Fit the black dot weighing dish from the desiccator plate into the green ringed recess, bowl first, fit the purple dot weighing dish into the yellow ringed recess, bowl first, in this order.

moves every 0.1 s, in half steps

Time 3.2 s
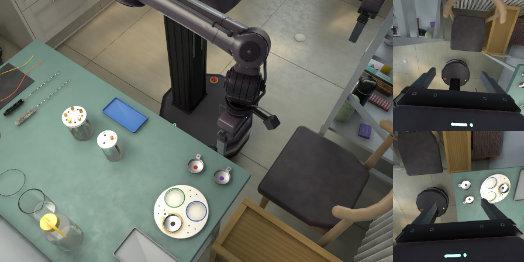C560 R521700362500600500441500420110e464615409 L615681439500600500440500420110e599612513

R499498504500500500460 L499500504
R493502498500500500460
R482508486500502500460e511490503 L499498504
R468514471500506500500e511490502
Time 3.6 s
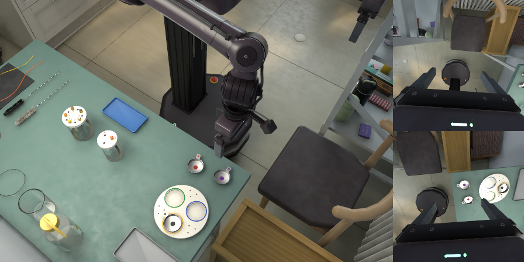C560 R519701359500600500440500420107e464615409 L615681439500600500440500420110e599612513

R455520457498510500500e502506493
R444530448498512500466e499520486
R436536439500516500500e502524481
R433536436500518500500e507526478
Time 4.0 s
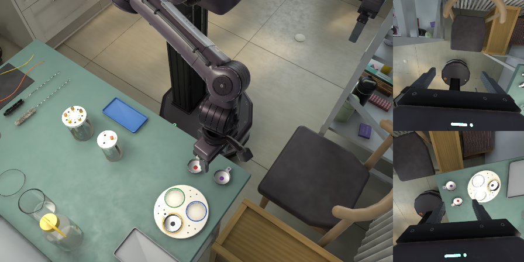C560 R506709346500600501431501427066e464618407 L615681439500600500440500420110e599612513

R433536436498518500500e511528477
R434538438498518500500e514532474
R436542439498520500500e520536471
R439550443498520500500
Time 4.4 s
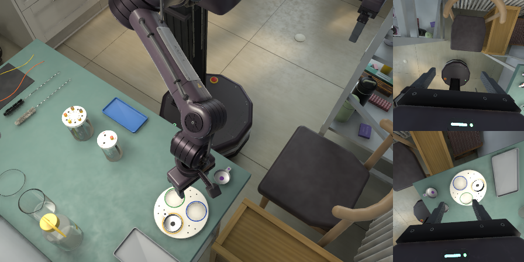C560 R492718332500600500422500438066e466624402 L615681439500600500440500420110e599612513

R441556444498518500500 L499500504
R449562451498516500500
R457570459500516500500
R468568471500512498500
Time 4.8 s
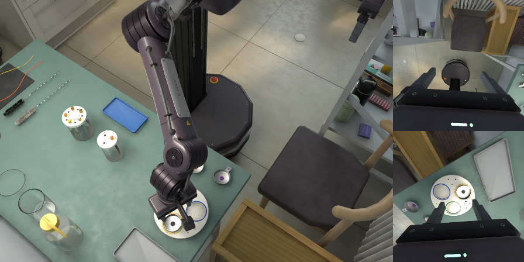C560 R481733321500600501414500448066e471635395 L615681439500600500440500420110e599612513

R479562482498508500500
R488548495498506500500
R496532501
R499516502
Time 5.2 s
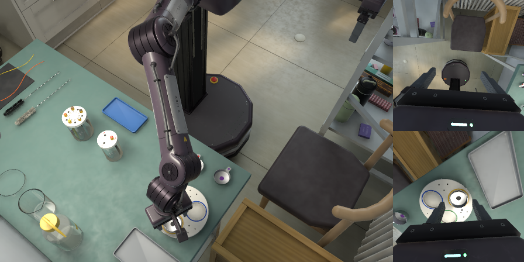C560 R479743319500600501413500451066e473643392 L615681439500600500440500420110e599612513

R499504504
hold
hold
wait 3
R500494508
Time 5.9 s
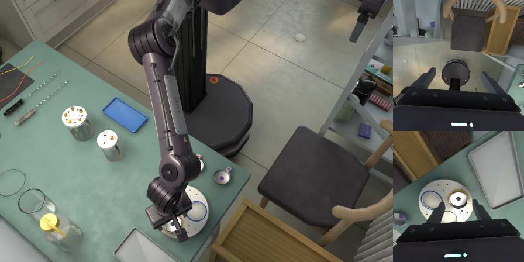C560 R479744319500600500413500451066e473643392 L615681439500600500440500420110e599612513

hold
hold
hold
R499506504
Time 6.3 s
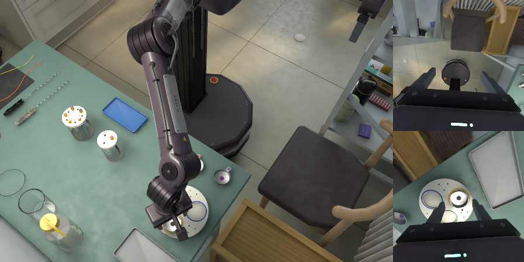C560 R479744319500600500413500451066e473643392 L615681439500600500440500420110e599612513

R499514504
R499518504
R499516504
R499512504
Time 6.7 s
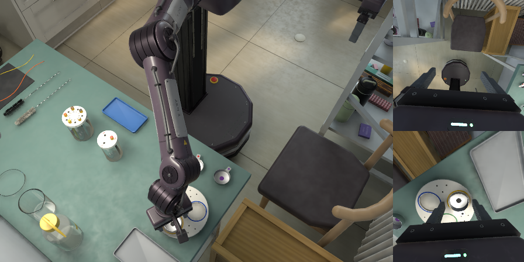C560 R479748319500600501413500451066e473645392 L615681439500600500440500420110e599612513

R499508504
hold
R499498504
hold
hold
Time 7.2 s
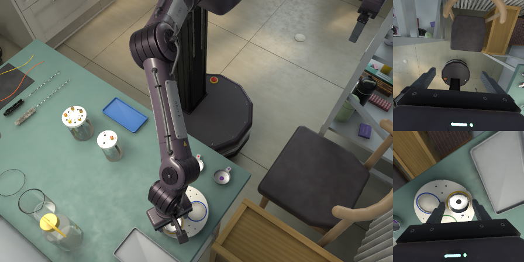C560 R479749319500600500413500451066e473646391 L615681439500600500440500420110e599612513

R499496504498500500480
hold
hold
hold
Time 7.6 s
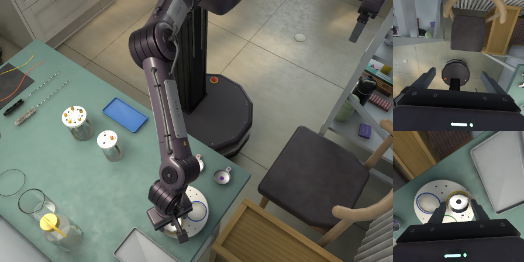C560 R479749319500600500413500451053e473646391 L615681439500600500440500420110e599612513

hold
hold
R499492504
R499482504
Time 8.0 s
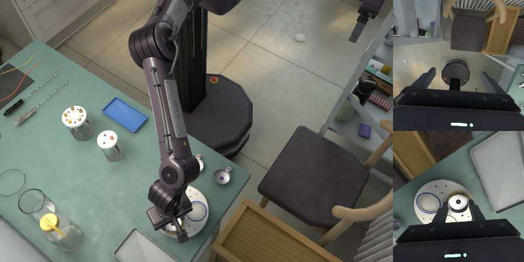C560 R479748319500600500413500451049e473646392 L615681439500600500440500420110e599612513

R500470508
R501458512
R500458525
R501468547
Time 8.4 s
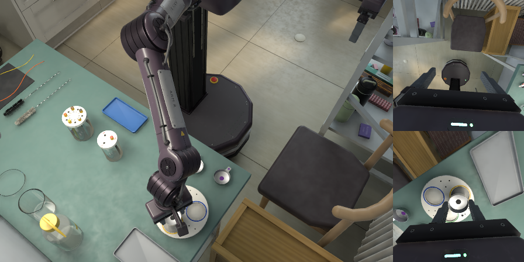C560 R479741322500600499413499451049e469641394 L616681439500600500440500420110e599612513

R498480562
R500492568e444490526
R502504561
R501512549
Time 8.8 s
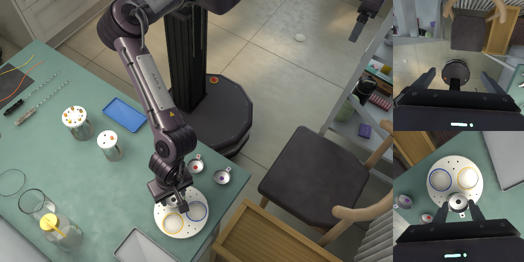C560 R479741335500600499413500451049e456639400 L615681439500600500440500420110e599612513

R500516535
R501516520
R500512510
hold
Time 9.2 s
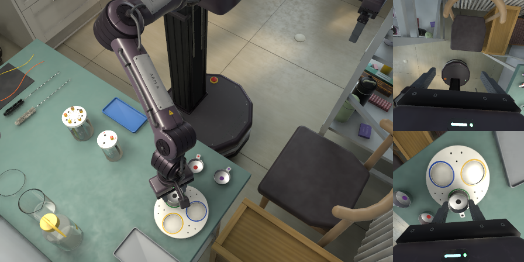C560 R480744338500600500413500451049e453640401 L616681439500600500440500420110e599612513

hold
hold
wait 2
R497504503
R497512503
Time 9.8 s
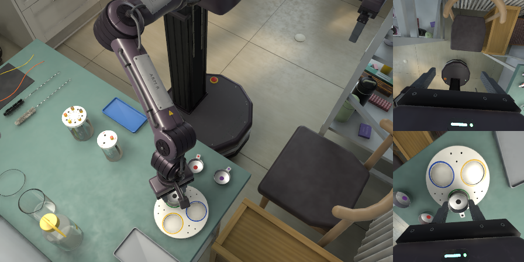C560 R480745338500600500413500451049e453640401 L615681439500600500440500420110e599612513

R497514505
R499510504
R499508506
R499506506
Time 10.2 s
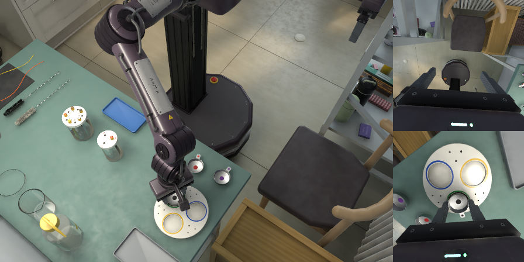C560 R479748338500600500413500451049e453642400 L615681439500600500440500420110e599612513

R499504506
R499502504
hold
hold
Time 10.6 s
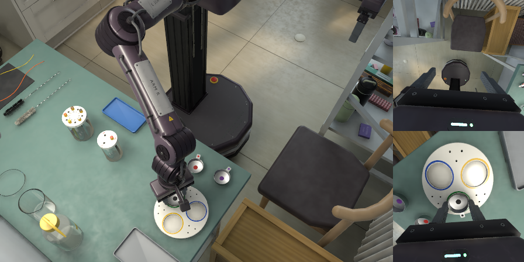C560 R480749338500600500413500451049e454643400 L615681439500600500440500420110e599612513

R498498507
hold
R498498507502500500517
hold
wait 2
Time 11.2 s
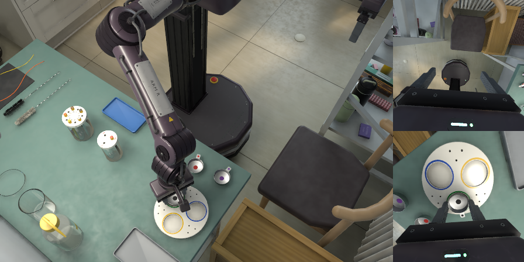C560 R480749338500600501413500451049e454644400 L616681439500600500440500420110e599612513

hold
hold
R499494504
R499480504
